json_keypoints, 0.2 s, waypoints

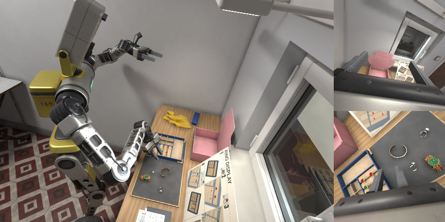R 445 -180 84, 48 -28 -83, -69 -70 -17, 30. L 448 148 530, 85 -52 -7, -51 -85 14, 110. Base. Camera 253 -822 903, 24 77 -60, 97 -21 12
{"right": {"points": [386.9, -146.5, 183.9, 462.4, -162.6, 88.7, 427.6, -197.6, 80.2]}, "left": {"points": [346.5, 211.2, 538.8, 415.0, 93.2, 539.3, 481.6, 203.4, 521.7]}, "base": [0.0, 0.0, 0.000]}

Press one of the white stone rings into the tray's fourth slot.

{"right": {"points": [401.6, -200.9, 192.9, 463.9, -213.6, 88.1, 421.4, -237.9, 77.7]}, "left": {"points": [346.4, 211.2, 538.5, 415.1, 93.2, 538.9, 481.6, 203.6, 521.4]}, "base": [-0.2, 0.0, 0.000]}
